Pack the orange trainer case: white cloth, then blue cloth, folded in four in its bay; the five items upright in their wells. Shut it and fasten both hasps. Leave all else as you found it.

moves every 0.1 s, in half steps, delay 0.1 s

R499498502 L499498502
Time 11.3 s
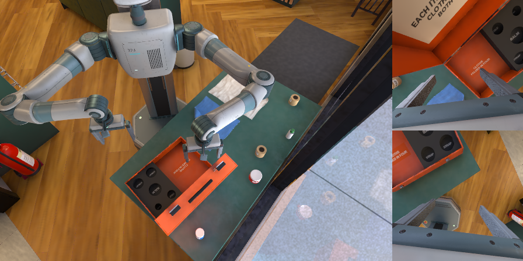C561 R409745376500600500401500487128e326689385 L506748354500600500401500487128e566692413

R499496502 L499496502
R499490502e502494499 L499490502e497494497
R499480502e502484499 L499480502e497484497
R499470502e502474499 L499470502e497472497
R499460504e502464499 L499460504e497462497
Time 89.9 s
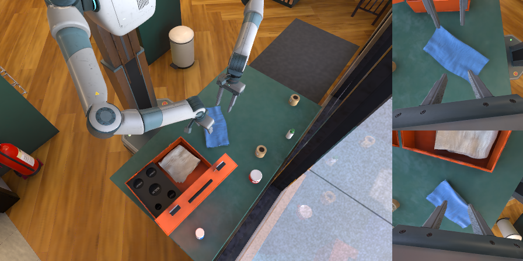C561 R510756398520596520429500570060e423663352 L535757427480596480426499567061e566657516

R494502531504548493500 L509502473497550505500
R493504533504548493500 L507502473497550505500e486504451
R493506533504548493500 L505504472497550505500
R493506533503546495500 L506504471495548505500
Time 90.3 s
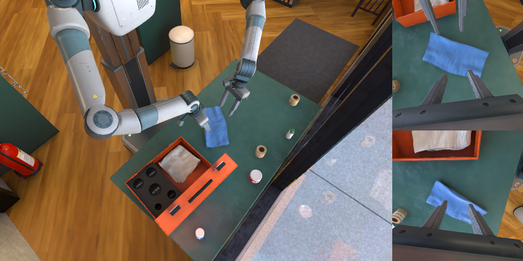C561 R509757402527595516446501584060e420667353 L537757423473595484444498583061e565658511

R494506531503548495500 L504504470495548505500
R494506529502546494500 L505506472497546505500
R492504529502542494500 L503504474497546503500
R493504525501534496500e495532519 L504504478497538503500
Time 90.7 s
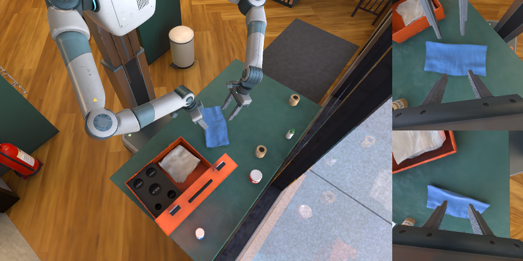C561 R508758408533594509473501596060e417676356 L539758418466593491471499596061e561660501

R495502517501526496500e498522514 L502502484498528501500
R497500512501516498500 L501500490498518501500
R496500507
R497498503500504500500
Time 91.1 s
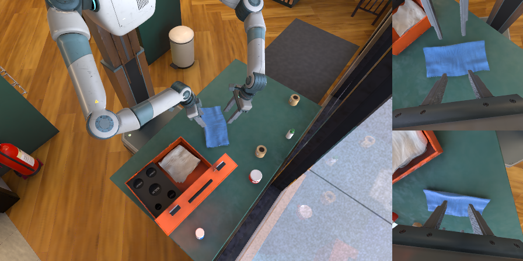C561 R508759410536593505486500599060e416679358 L539759415463593495486500599061e558661497

hold
L499498502
hold
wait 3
L499498502
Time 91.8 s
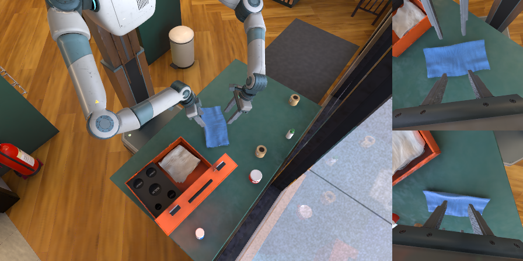C561 R507759411536593504488500599060e416679358 L539759415463593495488500599061e558662496

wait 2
R504508501501498498500 L493506502500498500500
R510520501501496496500 L485516502499496502500
R520538501502492494500 L471536500499492504500
R527552501500488492500 L463550500498488506500e481536493
R527556501500488494500 L463556500498490506500
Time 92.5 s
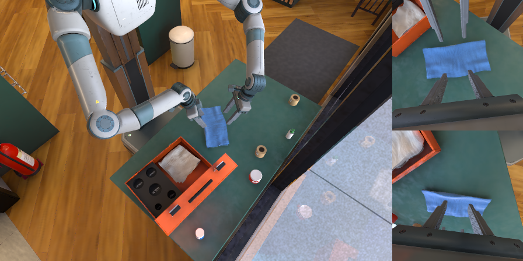C561 R509761411537593505486500599060e416680359 L538761415463593494486500599061e557663496

R520554501 L473552501499492504500
R512550501 L481550501
R506546502 L489548501
R502542501501500498500 L492542500
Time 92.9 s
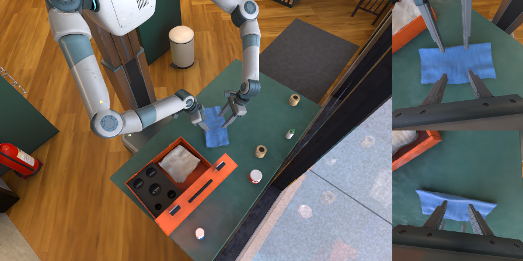C561 R513771411539592508481500598060e418684363 L533771414460591492481500598061e553670495

R499534502 L496534501500500500500
R499522502 L496520501
hold
R499510502500500500490 L497510503500500500490
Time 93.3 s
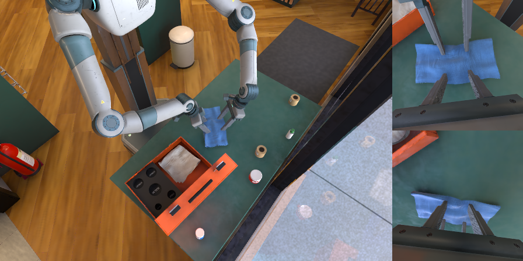C561 R513776411540591508481500598060e418686364 L532776414460591492481500598061e551673494

R499510502499500502490 L498508501500500500490
R498510501499500502490 L499508502500500500490
R498510499499500502490 L499508502500500500490
R498508499499500502490 L499508504500500500490
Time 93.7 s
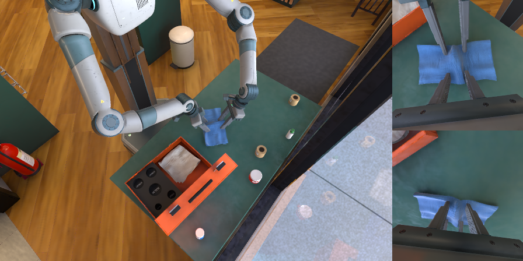C561 R513776411540591508481500598047e418686364 L532776414460591492481500598041e551673493

R498508499499500502490 L499508504500500500490
R498510499500500500490 L499508504498500499490
R498508499500500500490 L499508504500500500490
R496508499500502500490 L499508504501500498490
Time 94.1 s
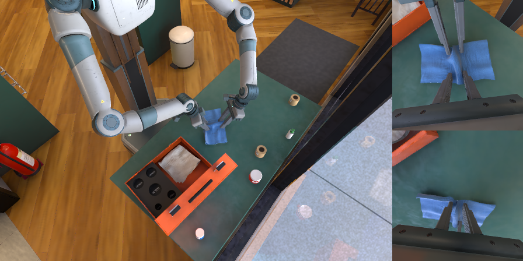C561 R513776411540591508480500598028e418686364 L532776414460591492481500598031e551673493

R496510501499502502490 L499508504501500498490
R496510501499502502490 L499508504501500498490
R496510501499500502493 L499508504500500500490
R496510501499500502494 L499508502500500500493
